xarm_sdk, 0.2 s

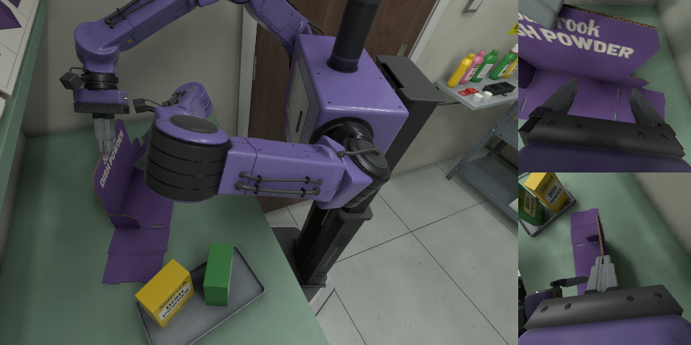R 563 95 175, -2 57 -82, 100 4 1, 2. L 513 20 93, 66 4 -75, 6 -100 0, 94. Base. Camera 278 560 616, -10 -67 -74, -99 4 10
right.set_servo_cartesian([563.0, 95.0, 174.8, 179.5, -35.0, 92.5])
right.set_gripper_position(16)
left.set_servo_cartesian([513.3, 20.1, 92.7, -179.9, -41.6, 3.2])
left.set_gripper_position(850)
base.move(0.0, 0.0, 0.0)

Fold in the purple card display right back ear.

right.set_servo_cartesian([563.4, 94.4, 166.7, 179.7, -34.8, 92.2])
right.set_gripper_position(0)
left.set_servo_cartesian([521.2, -45.5, 91.6, -179.9, -40.7, 2.6])
base.move(-0.1, 0.0, 0.0)
